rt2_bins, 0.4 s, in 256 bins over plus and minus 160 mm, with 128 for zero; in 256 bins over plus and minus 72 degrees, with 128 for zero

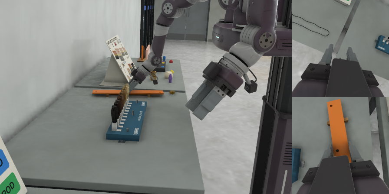R 536 -366 32, 63 10 -77, 15 -99 -1, 51. L 252 482 231, 60 15 -78, 26 -97 1, 46. Base. Camera 327 1191 474, 7 -95 -29, -100 -8 3

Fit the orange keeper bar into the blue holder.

0 126 132 154 128 128 136 145 128 128 128 128 128 128 129 128 128 128
